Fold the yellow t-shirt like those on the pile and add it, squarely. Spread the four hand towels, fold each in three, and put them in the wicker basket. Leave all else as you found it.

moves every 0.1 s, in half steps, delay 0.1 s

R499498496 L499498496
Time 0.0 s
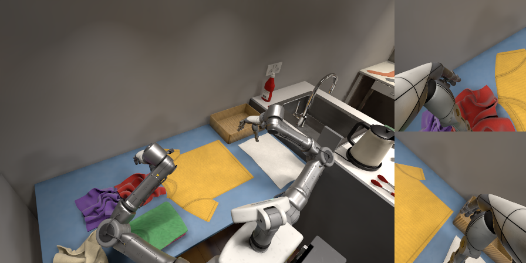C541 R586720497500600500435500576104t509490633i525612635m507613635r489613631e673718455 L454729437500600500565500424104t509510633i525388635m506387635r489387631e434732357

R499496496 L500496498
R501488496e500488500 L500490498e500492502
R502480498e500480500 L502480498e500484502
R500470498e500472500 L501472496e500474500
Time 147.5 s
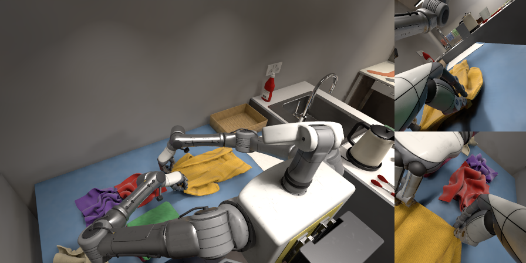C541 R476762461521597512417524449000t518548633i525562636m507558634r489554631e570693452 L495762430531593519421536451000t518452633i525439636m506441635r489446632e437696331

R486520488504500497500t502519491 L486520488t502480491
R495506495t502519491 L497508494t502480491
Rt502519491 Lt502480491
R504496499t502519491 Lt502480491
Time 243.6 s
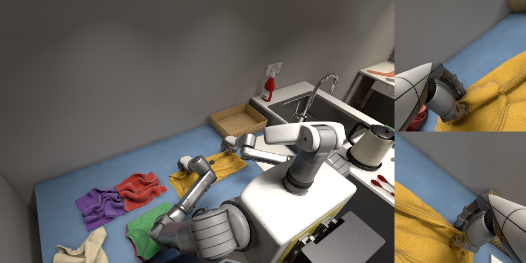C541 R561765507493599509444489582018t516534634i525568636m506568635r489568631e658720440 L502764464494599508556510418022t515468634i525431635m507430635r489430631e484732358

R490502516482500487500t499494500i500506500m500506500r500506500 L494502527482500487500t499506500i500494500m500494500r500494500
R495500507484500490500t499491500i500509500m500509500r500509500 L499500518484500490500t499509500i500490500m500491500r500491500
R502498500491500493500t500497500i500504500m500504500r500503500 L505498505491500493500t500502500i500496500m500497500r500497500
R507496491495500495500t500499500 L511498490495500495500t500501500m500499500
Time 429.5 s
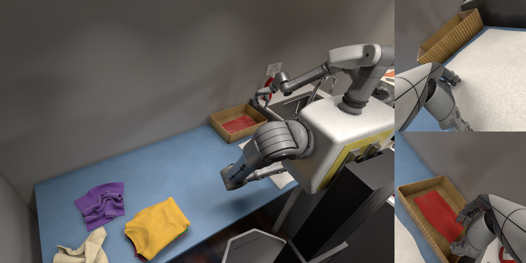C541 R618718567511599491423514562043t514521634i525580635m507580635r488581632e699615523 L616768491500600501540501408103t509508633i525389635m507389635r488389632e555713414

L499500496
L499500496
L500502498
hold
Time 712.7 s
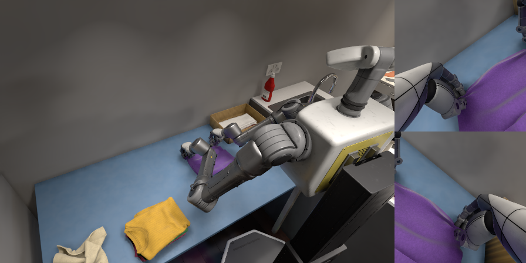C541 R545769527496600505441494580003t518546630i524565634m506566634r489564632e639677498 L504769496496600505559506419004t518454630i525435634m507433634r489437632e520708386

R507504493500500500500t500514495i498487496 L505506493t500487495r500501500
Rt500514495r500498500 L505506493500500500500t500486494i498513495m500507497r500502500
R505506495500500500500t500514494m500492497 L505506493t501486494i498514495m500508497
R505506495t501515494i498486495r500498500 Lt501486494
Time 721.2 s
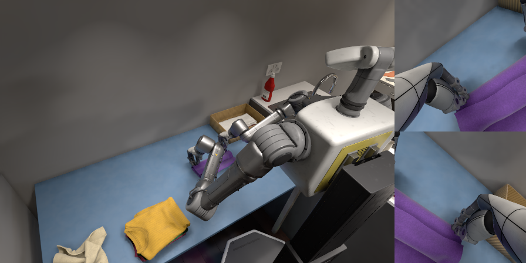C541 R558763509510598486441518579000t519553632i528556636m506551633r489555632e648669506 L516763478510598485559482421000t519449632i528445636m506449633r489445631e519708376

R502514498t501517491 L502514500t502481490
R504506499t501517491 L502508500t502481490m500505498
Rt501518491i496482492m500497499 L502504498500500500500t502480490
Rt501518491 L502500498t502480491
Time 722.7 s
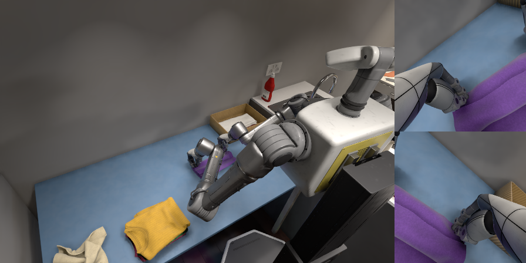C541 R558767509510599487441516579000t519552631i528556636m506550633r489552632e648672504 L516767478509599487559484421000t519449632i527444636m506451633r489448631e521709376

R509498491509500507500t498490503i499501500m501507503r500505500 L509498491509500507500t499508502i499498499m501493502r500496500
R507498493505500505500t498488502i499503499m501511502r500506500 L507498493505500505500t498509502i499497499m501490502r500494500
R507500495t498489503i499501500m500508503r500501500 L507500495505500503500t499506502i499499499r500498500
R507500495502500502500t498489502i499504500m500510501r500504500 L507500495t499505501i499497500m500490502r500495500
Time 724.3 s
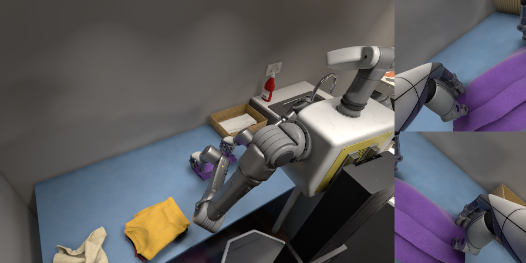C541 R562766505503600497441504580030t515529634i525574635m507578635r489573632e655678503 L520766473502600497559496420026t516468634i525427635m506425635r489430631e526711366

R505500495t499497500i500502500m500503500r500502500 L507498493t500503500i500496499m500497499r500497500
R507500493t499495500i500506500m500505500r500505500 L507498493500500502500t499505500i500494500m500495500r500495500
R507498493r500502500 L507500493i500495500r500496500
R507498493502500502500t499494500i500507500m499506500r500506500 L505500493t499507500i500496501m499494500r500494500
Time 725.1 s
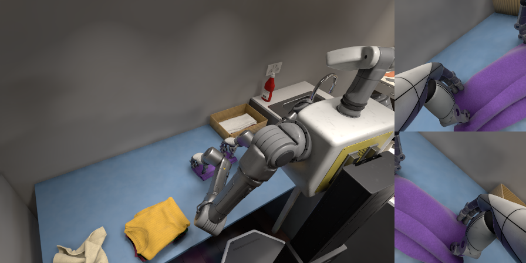C541 R563766502502600498441502580050t514520634i525586635m506587635r489583632e657679503 L521766471501600498559498420047t514479634i525417636m506415635r489420631e527711363

R507500493t499496500i500503500m501502501r500503500 L507498493t500502500i500497500m500497501r500497500
R507500493t499495500i500502500m501505500r500505500 L507498493t499506500i500495500m500495501r500495500
R507500493i500498501m501503501r500502500 L505500493t499504500m500498501r500498500
R505500493t499495500i500502500m500505500r500505500 L507500493t499506500i500494499m500496500r500495500
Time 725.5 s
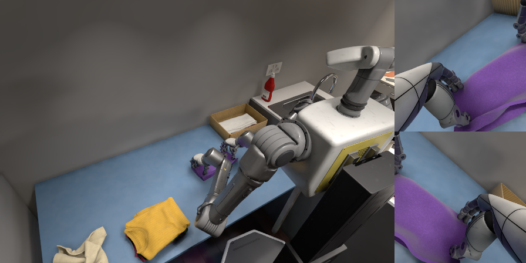C541 R564766501502600499441502580062t513514634i525591635m507593635r489589632e658679503 L522766470501600498559498420058t513484634i525411636m506409636r489413631e528711362

R505498493i500500501m500502500r500502500 L507498493t500502500i500496500r500498500
R505498493t499493500i500504500m500504500r500505500 L505498493t499505500i500494499m501495499r500495500
R507500493i500502500m500502500r500502500 L505500493500500502500t500502500i500499500m501498499r500497500
R507500493t499492499i500505499m500505500r500505500 L505500493t499505500i500499500m501496499r500494500
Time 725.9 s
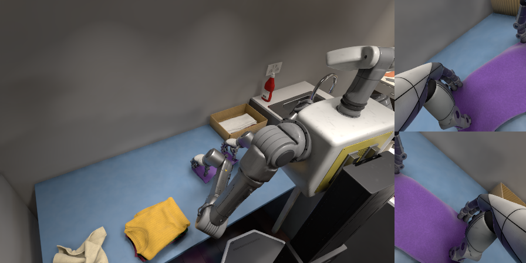C541 R565766500502600498441502580068t512510634i525593636m507596635r489592632e658679502 L523766469501600498559498420066t512488634i525406635m506405635r489410631e528711361

R507498493t498489499i500508500m500508500r500507500 L507500495t499507500i500496501m500493500r500493500
Rt498485498i500512499m500512499r500509500 L505498495t498510500i500491501m500490500r500490500
Rt497483498i500515499m500514499r500510500 Lt498511500i500487500m500487500r500489500
Rt498489499i500511499m500515498r500511500 Lt498511499i500485498m500485499r500489500
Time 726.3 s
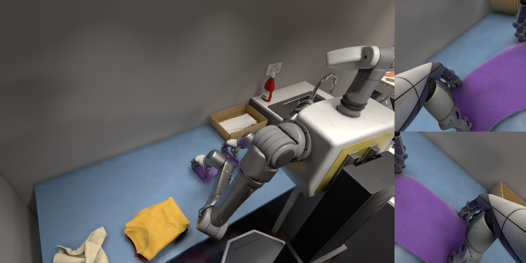C541 R566766499502600498441502580092t510496633i525604635m507606635r489601632e659680502 L524766467501600498559498420084t511497634i525398636m507396635r489400632e529712360

Rt499497501i500505500m500506500 L502500500t499509499i500486497m499486499r500491500
Rt500502501i500499501m500499501
Rm500495501 Li500499500m499500501
Rt500501500i500498501m500498501 Lt500501500i500505502m500507501
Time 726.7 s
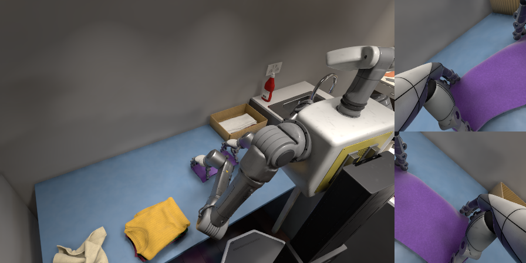C541 R566766499502600498441503580104t509489633i525612635m507615634r489611632e659680502 L524767468501600498559498420104t509507633i525383633m506381634r489389632e529712360

R502496500t500506502i500495501m500498501r500497499 L502494498i500507502m500509501
R502484498502500502500t500515503i500491502m500496501r500495499 L502482498
R502470498503502504500t500523504i499487503m500493501 L502470498502502500500t500497501m500502501r500501500
R503466495503502504500t500525502i499487502m500492500r500498500 L504466497504504501500t500498500i500502500m500501500r500503500
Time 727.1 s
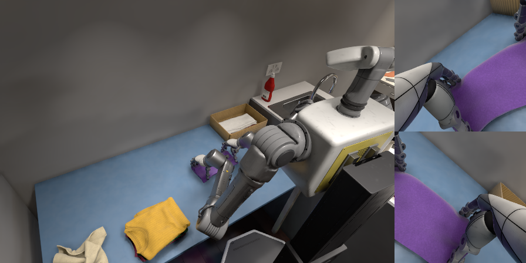C541 R566764499501600499441501580092t510499635i525604637m507610636r489607631e660679503 L524764467501600499559498420103t509508633i525390635m506389635r489389632e528711359

R505470491505504503500t499519501i499490501m500494500r500499500 L505468495505504503500t500493501i500504501m500502500r500506500
R505478483507504505500t498512499i500493499m500495500r500498500 L509476491507502505500t500499500i500503500m500502500r500500499
R508486476507504505500t496474496i501515497m500500499r500497500e503506495 L512486486507502505500t501497500i500505500m500504500r500502500
R512492472509502505500t496475496i501513497m500497499r500495500e503510493 L515492481509504505500t501497500m500505501r500504500
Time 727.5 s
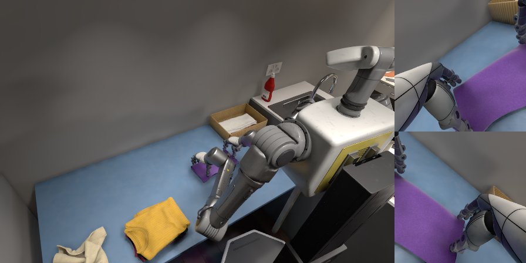C541 R566759497498600502443497582060t513521637i524592638m507602636r489605631e661679503 L525759467499600502558502418095t510503634i525393636m506391635r489393631e528711357

R511494468509502507500t497483497i501507498m500496500r500494500e504516489 L515494481509504507500t501495500i500505500m500507500r500508500
R511498470507504507500t500501498i500494499m500495500r500494500 L516496483509504507500t501493500i500505500m500508500r500509500
R510500472507504505500t501508499i500490499m500495500r500494500 L516500485507502505500t501491500i500507500m500510500r500505500
R508504476507502503500t502509500i500490500m500495500r500494500 L514504486507502503500t502490500i500508500m500511500r500505500
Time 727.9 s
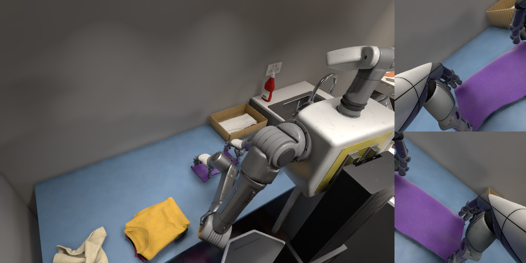C541 R568758492494599508445490583083t510500634i525601636m507598635r489599631e662682501 L527758463495600508555510417084t510499634i525399635m506398635r489400631e531710351

R507506479507502503500t502510500i500495500m500495500r500494500 L510506488507502503500t501491500m500505500r500505500
R505506483505502503500t501505500i500495500m500495500r500494500 L509506491505502503500t501497500i500505500m501505500r500505500
R504506489t501503500i500496500m500495500 L507504493503502504500t500497500i500505500m501504500r500505500
R503504493502500502500t500503500i500497500m500498500 Lt500496500i500503500m500503500r500505500
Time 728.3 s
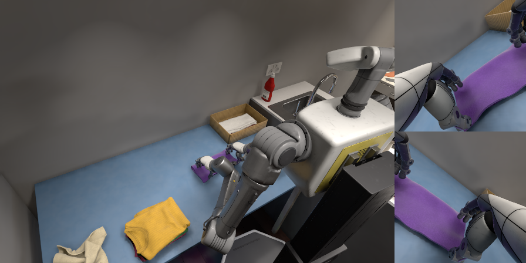C541 R569759487491599513447485583063t512512634i525591635m506592635r489590631e663687498 L529759461492599513553515417064t512489634i525408635m506408635r489407631e534710346

Rt501512499i500493500m500496500 Lt501486499i500508500m500504499
Rt500502500i500499500m500499500 Lt500499500i500501500m500501500
Rt500498500i500501500 Lt500503500
L502500500
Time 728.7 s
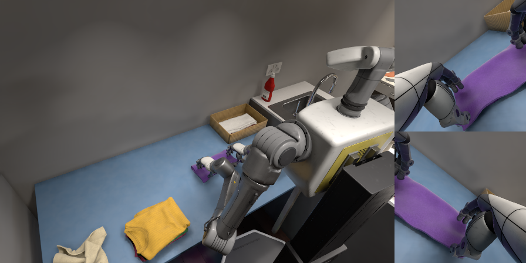C541 R569760487491599514447484583052t513519634i525586635m506588635r489589631e663687497 L529759461491599513553515417051t514480634i525414635m507412635r489411631e534710346

R502502500 L502504498
R502510500 L502510500
R502516500e493502497 L504516499
R500520500 L504522499502500500500
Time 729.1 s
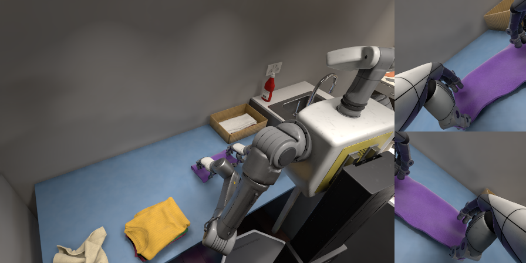C541 R569761487491599514447484583059t512513634i525589635m506589635r489589631e663687497 L529761461492599513553515417059t513486634i525411635m507412635r489411631e534710346

R500522502500500498500 L502524498e502500502
R502522500 L502522498
R502518500 L502518500
R502512498 L502512500
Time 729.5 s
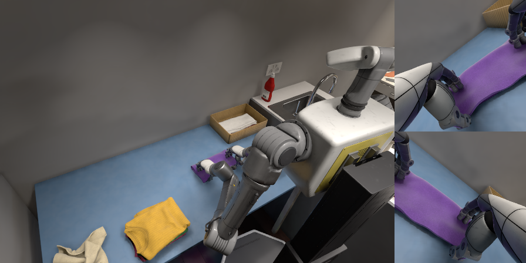C541 R569766487492599513446485583059t512513634i525589635m506589635r489589631e661689495 L530766461492599514553516417059t512487634i525411635m507412635r489411631e536711346

L502504500
R502500498
hold
hold
hold
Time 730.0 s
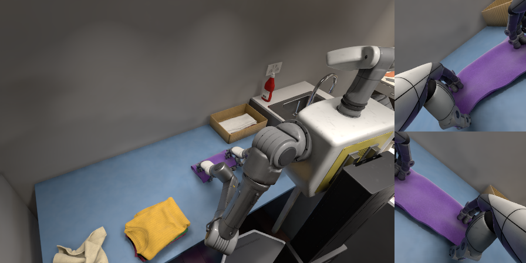C541 R569767487492599513446484583059t512513634i525589635m506589635r489589631e661689495 L530768461492599514553516417059t512487634i525411635m507412635r489411631e536711346

R502502500 L502500500
R502504500 L502504500
R502504500 L502504500
R502504500 L502504500
R500506500
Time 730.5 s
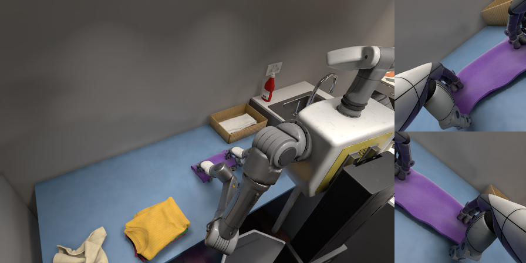C541 R569768487492599513446484583059t512513634i525589635m506589635r489589631e661690494 L530768461492599514553516417059t512487634i525411635m507412635r489411631e536711347

Rt500502500i500498500m500498500r500498500 L500504500t500498500i500502500m500502500r500502500
R500504502t500504500m500499500r500495500 Lt500495500i500503500r500505500
Rt501511500i500494500m500497500r500494500 L498504502t501486498i500508499m500504499r500506500
R499504504t501521498i499489499m500495499 Lt502476496i499513498m500507498r500505500
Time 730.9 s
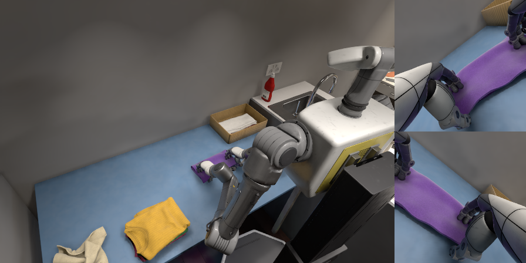C541 R569768487492599513446485583058t513513634i525588635m506588635r489586631e661690494 L530768461492599513553516417057t513486634i525413635m507413635r489414631e536711347

R499504504t501521497i499489499m500494499r500497500 L499502504t502471494i499516498m500509498r500504500
R499502504t502526493i499484497m500490498r500495500 L499498504t501479495i499514498m500510499r500505500
R500500502t501517495i500486498m500490499r500493500 L500500502t500490498m500508500r500507500
R500502502t499507499i500491499r500493500 L500502500t498500501r500508500
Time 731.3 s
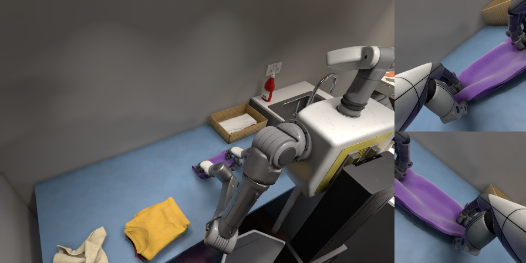C541 R568769488492599513446485583027t516536631i524577634m506582634r489582631e661690494 L529769462492599514553516417019t517459629i524426634m507421634r489419631e536711348

Rt498497502i500497500r500493500 L500502502t498504502i500503500
R500502502t497493503m500497501r500494500 L500502502t498507503i500500501m500501501r500502500
R501504504t498494502i500500501 L498504502t498510503i501497501r500499500
R501504504t498493502i501501501m500499501r500499500 L498504502t498512503i501495502m500499502r500498500
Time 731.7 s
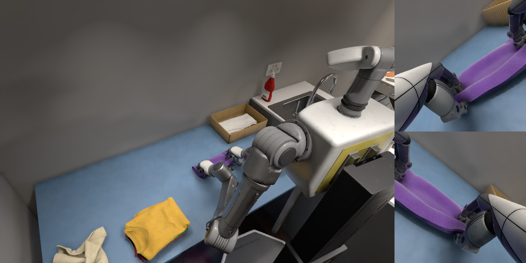C541 R567769489492599514446484583016t517540631i524570634m506574634r489573631e660690494 L529769463492599514553516417019t517462631i524429634m507425634r489426631e536712348

R501504504t498490503i501504502m500501502r500503500 L498504502t499507502i501498501m500500501r500499500
R501504504t498491502i501505501 L499504504i500499501r500501500
R501504506t499496501i501502501m500500501r500501501 Lt500500501m500501500r500502500
R499504506t500503500r500497501 L498506502t500495499i500501500r500504500
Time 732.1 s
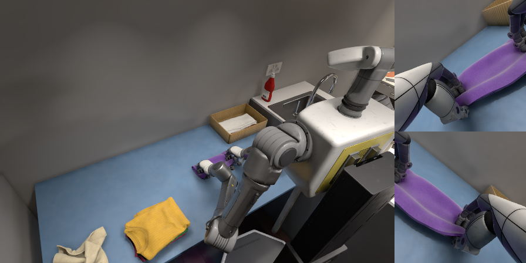C541 R567768489492599514446484583026t515529634i525571635m506572635r489574631e660689494 L528768464491599514553517417029t515472634i525428635m507426635r489426631e536712349

R499504506t501511498i500496500m500499500r500494500 L498506502t501484496i500506498m500503499r500505500
R499504506t502521494i499491498m500496499 L499506504t503474492i499512497m500506499
Rt503527490i498487496m500494498r500496500 L498504502t502475491i499513496m500507498r500503500
R501504504t502521492i499488496m500495499r500497500 L500502500t501481493r500503500
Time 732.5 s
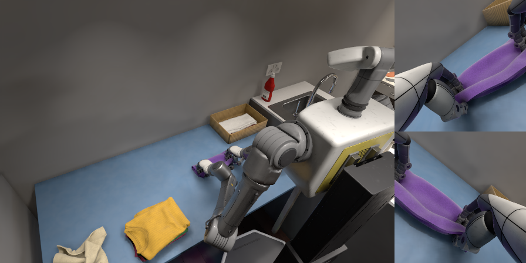C541 R567769490492599514446484583014t517538632i525567634m506569634r489569631e660689494 L528769465492599514553516417014t517461632i524432634m507429634r489430631e535712350

Rt501517493m500495499 L500504500t501483494i499511497m499506499r500503500
R501504504t501516493i499489496r500498500 L498504502t501484494
R501504506t501517493i498488496r500498500 L499504504t501483493i498512497m499507498r500503500
Rt501517493m500495498r500497500 L499506504t501482492i498512496m500508497r500504500
